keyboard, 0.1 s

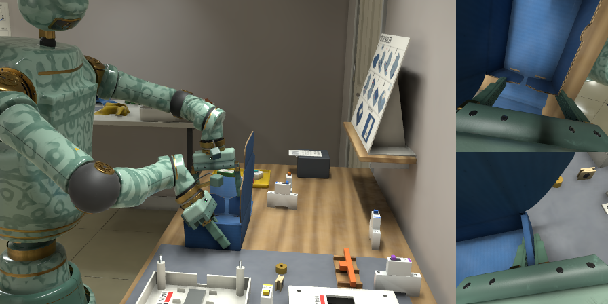R -4 510 1120, 60 79 -12, -15 -3 -99, 10. L -22 466 1339, 12 99 -2, -98 12 12, 101. Base. Camera 533, 0 25 97, 100 -1 0

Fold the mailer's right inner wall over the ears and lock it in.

R> x1 L> x1
